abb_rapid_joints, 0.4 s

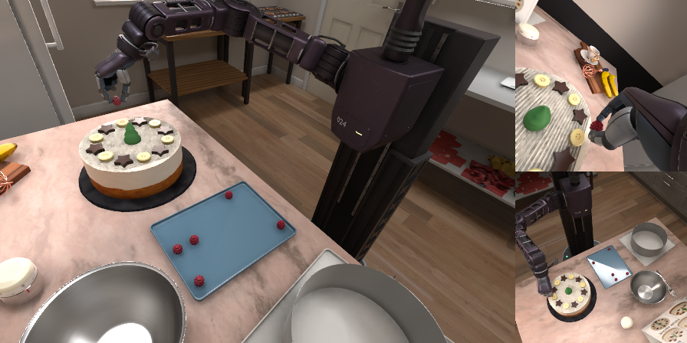R joints 114 53 -113 74 85 -56 32, 626 -339 175, 4 0 -100, 99 -14 4, 8, tips 13 25 104, 13 54 106, 5 36 60, -8 33 54, -18 33 49. Torso joints 613. Base. Camera 705 366 527, -47 -59 -66, -83 54 11
MoveAbsJ [114.2,52.8,-112.9,74.2,84.8,-56.4,32.5], vmax, fine, tool0;
g_MoveTo 7.5;
Set_thumb [12.9,25.1,104.2];
Set_index [12.6,54.1,105.5];
Set_middle [5.4,36.3,60.5];
Set_ring [-8.2,33.5,53.9];
Set_little [-18.3,32.7,48.8];
Set_torso [612.6];
Set_base [0.0,0.0,0.0];

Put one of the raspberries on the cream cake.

MoveAbsJ [109.1,53.9,-113.4,76.4,80.6,-51.4,36.3], vmax, fine, tool0;
g_MoveTo 5.3;
Set_thumb [13.0,26.4,104.4];
Set_index [12.5,52.6,104.5];
Set_middle [5.3,36.2,60.9];
Set_ring [-8.3,33.5,54.2];
Set_little [-17.6,32.7,49.0];
Set_base [-0.1,0.0,0.0];
